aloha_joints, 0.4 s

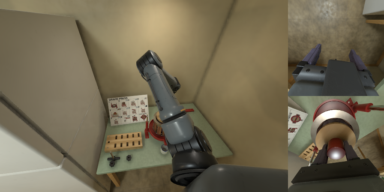R joints -41 133 -91 108 51 28 39, 41 -651 1019, 5 17 -98, -95 32 1, 51. L joints -11 -4 -8 118 -16 -108 23, 350 160 851, 0 0 -100, 0 -100 0, 94. Torso joints 556. Base. Head -85 37. Camera 167 -86 1624, 6 -80 -60, -100 -8 0
[-0.197, -0.061, -0.146, 2.061, -0.287, -1.886, 0.405, 1.00, -0.713, 2.326, -1.590, 1.880, 0.895, 0.483, 0.672, 0.54, 0.556, 0.000, 0.000, 0.000, -1.490, 0.646]

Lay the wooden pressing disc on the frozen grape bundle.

[-0.198, -0.061, -0.147, 2.061, -0.287, -1.886, 0.406, 1.00, -0.709, 2.309, -1.583, 1.869, 0.891, 0.475, 0.669, 0.44, 0.556, 0.000, 0.000, 0.000, -1.489, 0.647]
